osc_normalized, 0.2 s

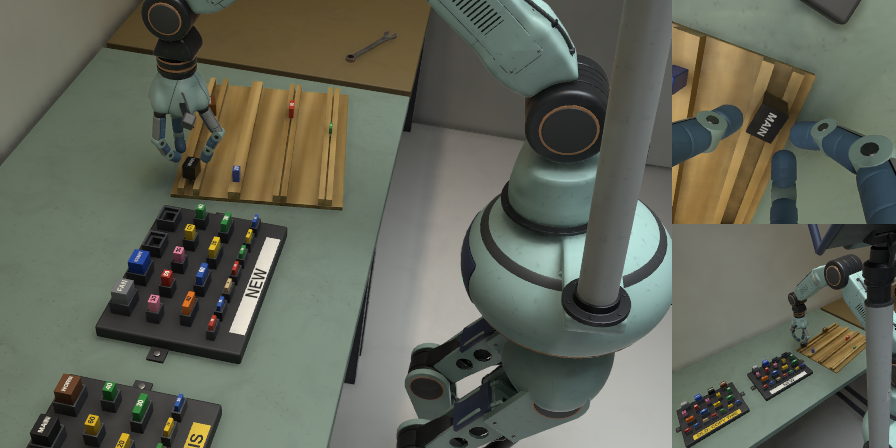R 551 3 69, 0 0 -100, 100 -2 0, 29, tips 0 -39 146, 12 7 147, -12 7 147. Base. Camera 150 1034 864, 10 -75 -65, -98 -19 7

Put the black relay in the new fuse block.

[0.002, -0.002, -0.010, 0.000, 0.000, 0.000, 0.59, 0.000, 0.000, 0.000, 0.000, 0.000, 0.000, 0.000, 0.000, 0.000, 0.000, 0.000, 0.000]
